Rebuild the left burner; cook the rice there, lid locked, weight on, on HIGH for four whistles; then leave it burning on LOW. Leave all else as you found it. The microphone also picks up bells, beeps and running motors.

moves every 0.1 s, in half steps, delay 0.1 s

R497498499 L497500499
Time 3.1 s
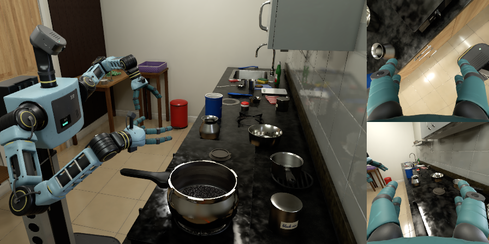C522 R472598481562507578578505438112t519434631i519566631m481566631r481434631e376638432 L452611597541590486420528447112t519566631i519434631m481434631r481566631e378576660

L496500497498500501500
L498500488490496503500
L500502470478490505500e509504500
L503504446458482511500e515508499
L505504423440472518500e520510499
L507500401420462529500e525520500
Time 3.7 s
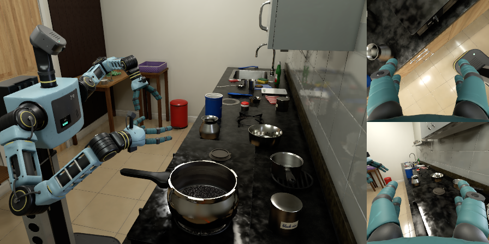C522 R472598481562507578578505438112t519434631i519566631m481566631r481434631e376638432 L452611593540589478422520440112t519566631i519434631m481434631r481566631e379577660

L510488386402450541500e530524498
L517472378385438556500e530532500
L529454379370426575500e532534497
L548436393358416595500e531540495
L573424423346408615500
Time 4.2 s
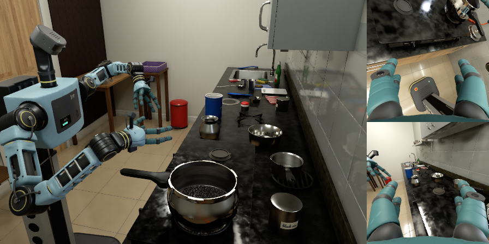C522 R472598481562507578578505438112t519434631i519566631m481566631r481434631e376638432 L455608569531569434454450426112t519566631i519434631m481434631r481566631e386582660

L604424465336402634500
Re503500501 L636438518325396649500e516568496
L661472578316394656500e507576496
L671524640306390659500e495578496
L663576697298386652500e484578495
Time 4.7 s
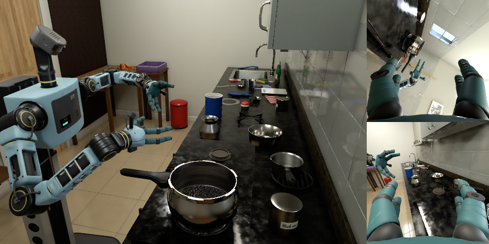C522 R472598481562507578578505438112t519434631i519566631m481566631r481434631e376638432 L478593563554508416556422529112t519566631i519434631m481434631r481566631e390594659

L630574734291388631500e475568495
L584514750285394593500e470552498
L534454753283398556500e468538499
L489430748289400528500e466532500
L452456738294402512500e465530498
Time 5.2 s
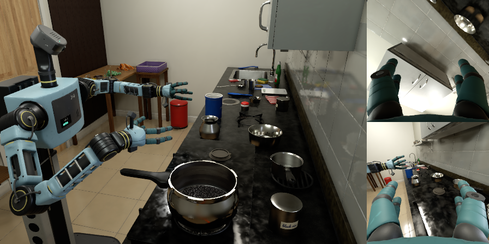C522 R472598481562507578578505438112t519434631i519566631m481566631r481434631e376638432 L504598610599495485513573567112t519566631i519434631m481434631r481566631e385606659

R497500499 L426506720299402509500e464532496
L409554691304404511500e465534494
L398586649316408511500e469532492
L392596604336414514500e471528493
L394588565361422515500e476522492
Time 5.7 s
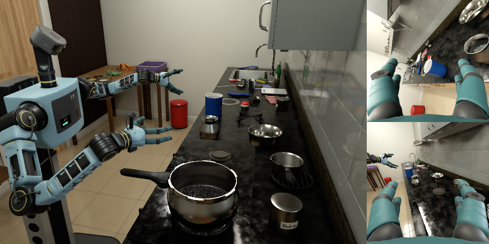C522 R472598481562507578578505438112t519434631i519566631m481566631r481434631e376638432 L493599652589525538500584446112t519566631i519434631m481434631r481566631e377614657

L402572536386434515500e478518493
L416554517410446514500e484512495
L434538508432460513500e487508498
L454524502455472510500e493504499
L475512500476484506500
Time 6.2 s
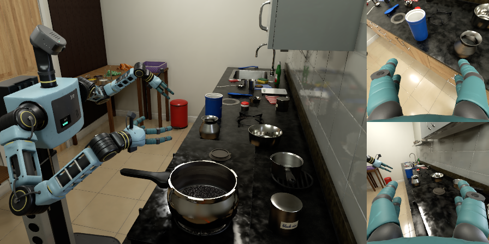C522 R472598481562507578578505438112t519434631i519566631m481566631r481434631e376638432 L471617663564569533537509408112t519566631i519434631m481434631r481566631e372619656

L487504498
hold
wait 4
L496496497
hold
hold
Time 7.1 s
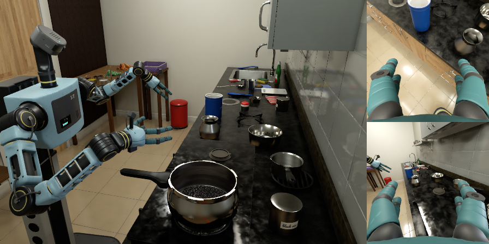C522 R472598481562507578578505438112t519434631i519566631m481566631r481434631e376638432 L468619663560574529544500410112t519566631i519434631m481434631r481566631e371620655

hold
hold
L497498499 B500501499
B499504498
B499508497
B498512495
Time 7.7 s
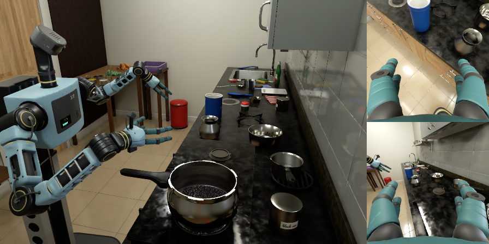C522 R472598481562507578578505438112t519434631i519566631m481566631r481434631e376638433 L468618663560574529544500410112t519566631i519434631m481434631r481566631e372620656

B497516493
B496520491
B496524490
B496527488
B495530486
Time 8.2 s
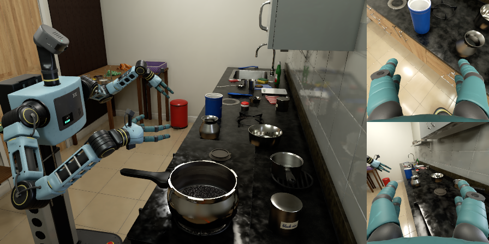C522 R471598485564507577577505436112t519434631i519566631m481566631r481434631e373638441 L471618668561574528542500409112t519566631i519434631m481434631r481566631e375620664

B494534485
B493538484
B493541482
B493544480
B493548479
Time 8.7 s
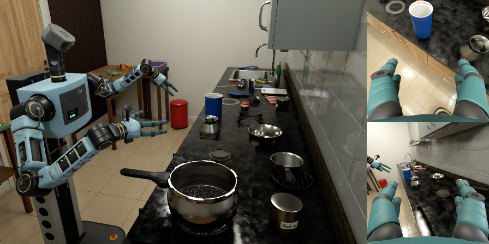C522 R467598498568507573573505432112t519434631i519566631m481566631r481434631e367638458 L478618680562574524536500407112t519566631i519434631m481434631r481566631e382620681

B492551478
B492553476
B491556475
B491559474
B490561473
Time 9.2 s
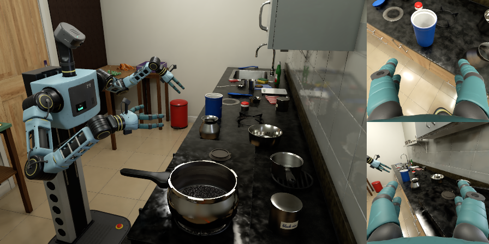C522 R465598515574507567567505426112t519434631i519566631m481566631r481434631e361638483 L490618695564574519528500404112t519566631i519434631m481434631r481566631e394620704

B490563472
B490565472
B490567471
B489568470
B489570469
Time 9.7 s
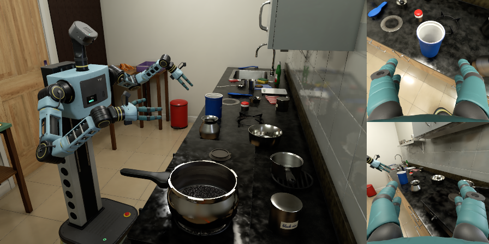C522 R463598536580507559559505420112t519434631i519566631m481566631r481434631e357638515 L506618713566574513519500402112t519566631i519434631m481434631r481566631e411620731

B489571468
B489572468
B489573468
B489574467
B489575467
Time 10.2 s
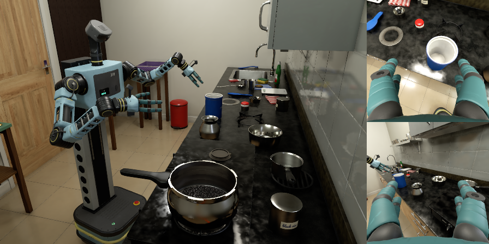C522 R463598560586507550550505413112t519434631i519566631m481566631r481434631e356638551 L526618731567574505507500400112t519566631i519434631m481434631r481566631e434620760

B489575467
B489575467
B489574467
B489574467
B489573468
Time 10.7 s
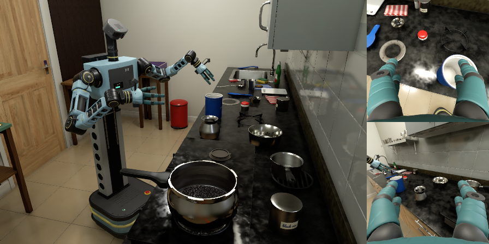C522 R466598585592507539539505408112t519434631i519566631m481566631r481434631e359638588 L550618747567574497495500400112t519566631i519434631m481434631r481566631e462620786

B489573468
B489571469
B489570469
B489569469
B490568470
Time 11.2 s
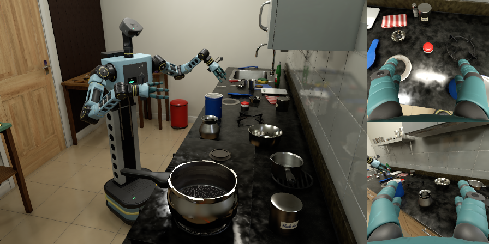C522 R473598608596507528528505404112t519434631i519566631m481566631r481434631e366638624 L574619760566574489484500401112t519566631i519434631m481434631r481566631e491620809

B490566471
B490563472
B490561473
B491559474
B491557475
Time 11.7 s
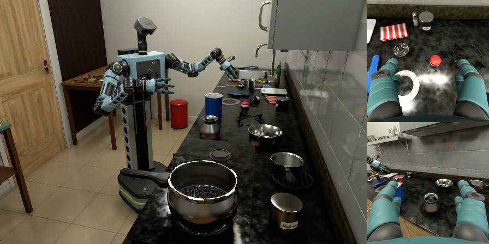C522 R480598629598507518518505402112t519434631i519566631m481566631r481434631e376638655 L597619769564574482474500404112t519566631i519434631m481434631r481566631e519620826

B491554476
B492551478
B493548479
B493545480
B493542481
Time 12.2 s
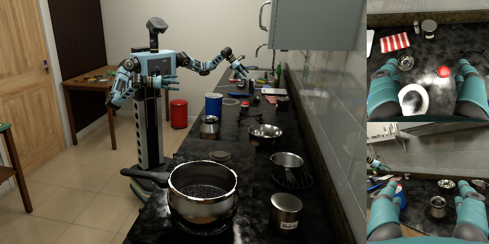C522 R488598645599507510510505401112t519434631i519566631m481566631r481434631e386638680 L616619775563574477466500406112t519566631i519434631m481434631r481566631e544620838

B493538483
B494535484
B495532486
B495528488
B496524490
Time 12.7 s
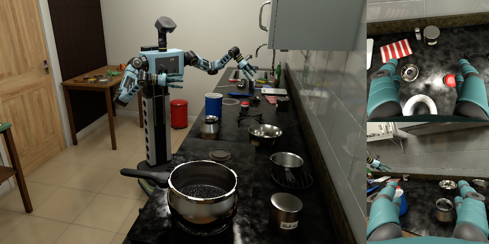C522 R494598655600507504504505400112t519434631i519566631m481566631r481434631e395638697 L630618777561574473460500408112t519566631i519434631m481434631r481566631e561620846

B496520491
B497517492
B498513494
B499509496
B499505498
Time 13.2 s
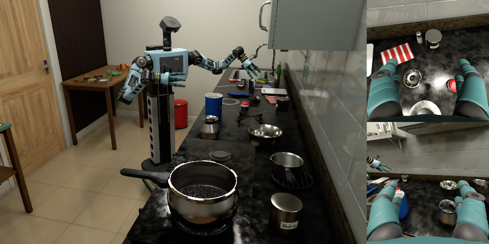C522 R498598661600507501501505400112t519434631i519566631m481566631r481434631e400638706 L637618779561574472457500410112t519566631i519434631m481434631r481566631e571620849

hold
hold
hold
hold
hold
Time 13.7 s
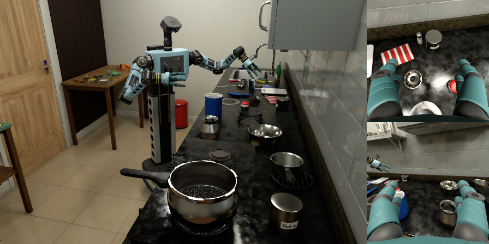C522 R498598661600507501500505400112t519434631i519566631m481566631r481434631e400638707 L638618779560574471457500410112t519566631i519434631m481434631r481566631e572620849

B499501500
B496504500
B490510500
B484516500
B478521500
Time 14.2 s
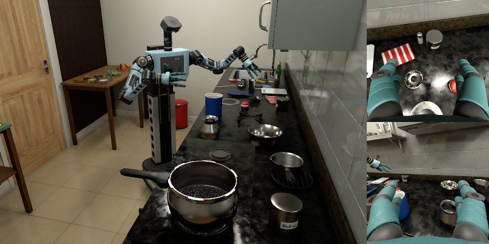C522 R499598662600507501500505400112t519434631i519566631m481566631r481434631e401638709 L638618779560574471457500410112t519566631i519434631m481434631r481566631e573620852

B472526500
B467531500
B463536500
B459540500
B456544500
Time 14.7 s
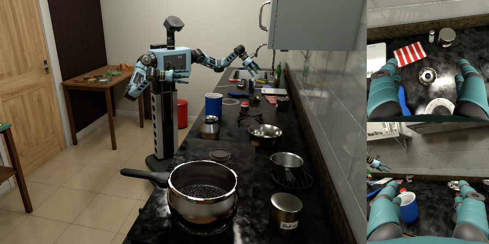C522 R503598681600507501500505400112t519434631i519566631m481566631r481434631e406638729 L643618798561574471457500410112t519566631i519434631m481434631r481566631e577620871

B452546500
B450549500
B448551500
B447552500
B445552500
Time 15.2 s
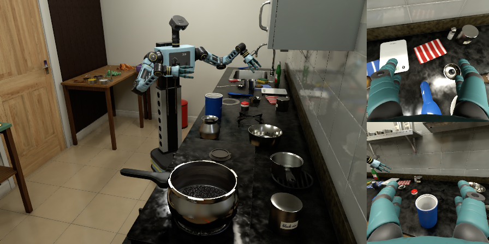C522 R513598717600507501500505400112t519434631i519566631m481566631r481434631e415638762 L653618834560574471457500410112t519566631i519434631m481434631r481566631e587620905

B445552500
B446552500
B448551500
B450549500
B452546501
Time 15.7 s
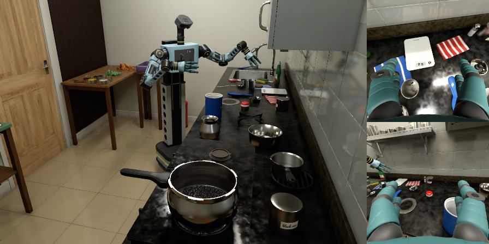C522 R523598755600507501500505400112t519434631i519566631m481566631r481434631e425638800 L662618872560574471457500410112t519566631i519434631m481434631r481566631e596620942

B455543501
B459540500
B463536499
B468531500
B473526500
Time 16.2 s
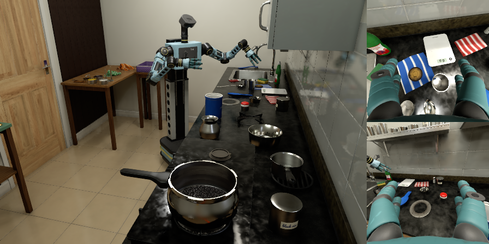C522 R531598785600507501500505400112t519434631i519566631m481566631r481434631e433638830 L670618902560574471457500410112t519566631i519434631m481434631r481566631e604620973

B478521500
B483516500
B490510500
B496505500
hold
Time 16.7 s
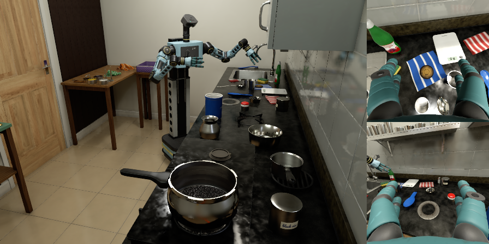C522 R534598799600507501500504400112t519434631i519566631m481566631r481434631e436638844 L674618917560574471457500410112t519566631i519434631m481434631r481566631e608620987

hold
hold
hold
hold
hold
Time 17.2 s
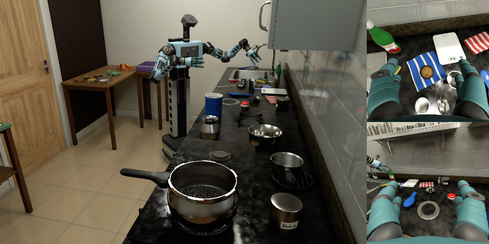C522 R535598799600507501500505400112t519434631i519566631m481566631r481434631e436638844 L674618916560574471457500410112t519566631i519434631m481434631r481566631e608620987

hold
hold
L500504500500502500500t500489500i500511500m500511500r500489500
L504512500501504502500t500488500i500512500m500512500r500488500
L512524498505508504500t500489500i500511500m500511500r500489500
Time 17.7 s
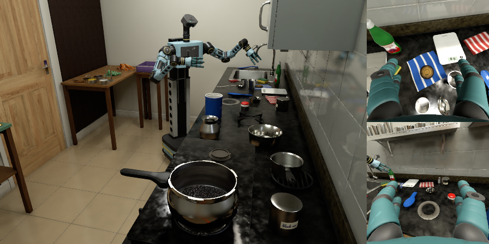C522 R535598799600507501500505400112t519434631i519566631m481566631r481434631e436638844 L674619916560574471457500410111t519563631i519436631m481436631r481564631e608620987

L520534494506512506500t500489499i500511499m500510499r500489499
L525542491508516507500t500493500i500507500m500507500r500493500
L528546490508518507500t500491501i500514501m500514501r500486501
L528548490508518507500t500496500i500504500m500504500r500496500
L528548492508518507500t500495500i500507500m500507500r500493500
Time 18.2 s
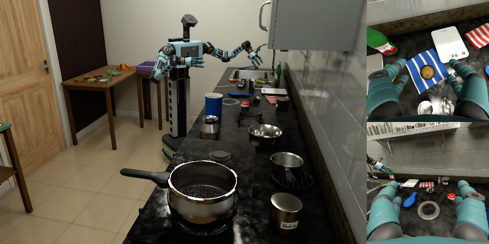C522 R535598799600507501500505400112t519434631i519566631m481566631r481434631e436638844 L679626915554578469449502414077t519547631i519453632m481453632r481547632e609619986

L527548490506518508500t500482498i500525497m500525497r500475497
L525550491506516508500t500501500i500499500m500499500r500501500
L520554491506514506500e512484496
L514560493505512504500i500487500m500487500r500513500
L503570494
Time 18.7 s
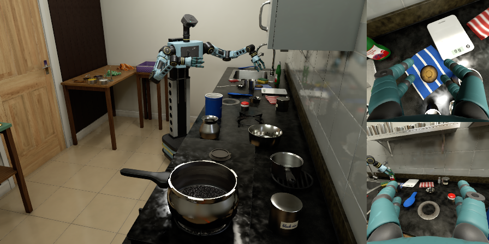C522 R535598799600507501500505400112t519434631i519566631m481566631r481434631e436638844 L685637912546583468439503421063t519541631i519462632m481462632r481538632e612616985

L496576493
L491582496
L491582496
L491580496e490514503
L491576496
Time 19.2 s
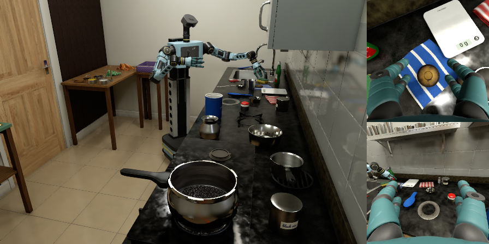C522 R535598799600507501500505400112t519434631i519566631m481566631r481434631e436638844 L685651911544584467436503423072t519544631i519456631m481456631r481544631e610619985

L491562496
L492544497500500500500
L495522498
hold
hold
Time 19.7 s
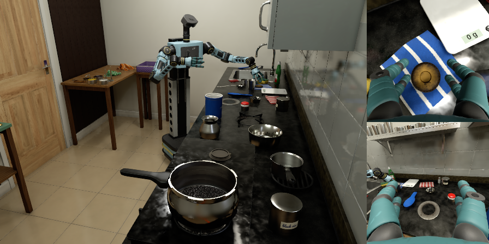C522 R535598799600507501500505400112t519434631i519566631m481566631r481434631e436638844 L684666910544584467436503423072t519544631i519456631m481456631r481544631e609621985

hold
L497512499
L497526499
L496532500
L496530500
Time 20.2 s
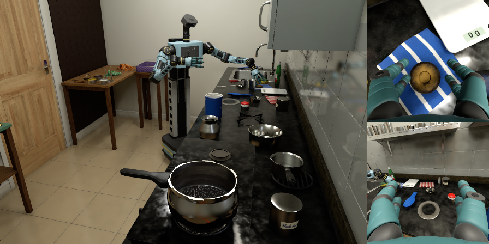C522 R535598799600507501500505400112t519434631i519566631m481566631r481434631e436638844 L684669910544584467436503423072t519544631i519456631m481456631r481544631e609621985

L496524500
L497520499
L498518501
L498518501
L496522502
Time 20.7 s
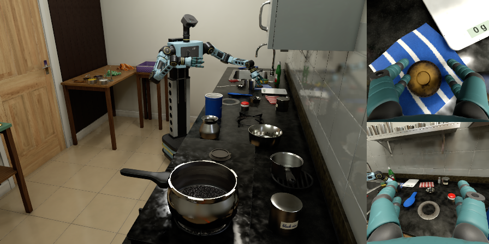C522 R534598799600507501500505400112t519434631i519566631m481566631r481434631e436638844 L683673909544584467436504423072t519544631i519456631m481455631r481544631e608623984

L499524503
hold
L500522504m500502501
Lm500503501
hold
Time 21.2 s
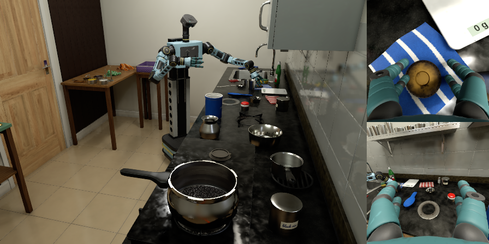C522 R534598799600507501500505400112t519434631i519566631m481566631r481434631e437638844 L683674909546583469436506423072t519544631i519456631m481453630r481544631e608623984

Lm500504502
hold
L501520506
L504518507m500505503e498500501
L506518508e498498501
L507518510m500505502
L507520510
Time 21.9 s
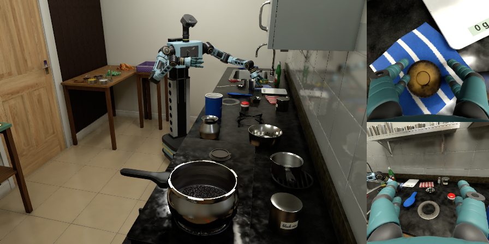C522 R534598799600507501500505400112t519434631i519566631m481566631r481434631e437638844 L683674909546583469436507423072t519544631i519456631m481455631r481544631e609622984

hold
hold
Lm500500502
hold
Lm500499502
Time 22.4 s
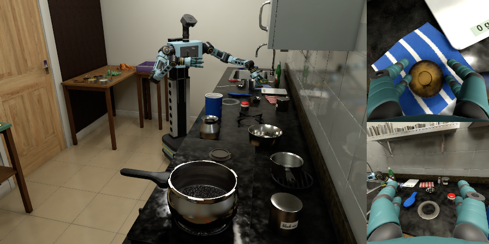C522 R534598799600507501500505400112t519434631i519566631m481566631r481434631e437638844 L684674910546583469436506423072t519544631i519456631m481458631r481544631e609622984

hold
Lm500498501
hold
hold
Lm500504501
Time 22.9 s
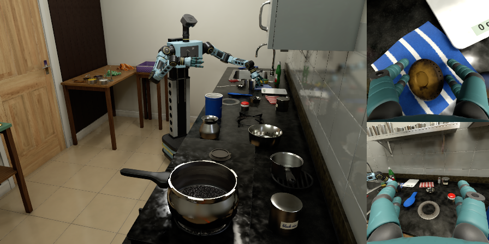C522 R534598799600507501500505400112t519434631i519566631m481566631r481434631e437638844 L684674911545584469436506423072t519544631i519456631m481453631r481544631e609622984

Lm500506501
Lm500505500
Lm500505500
L500500500500500500500m500506500
Lm500506500r500501501
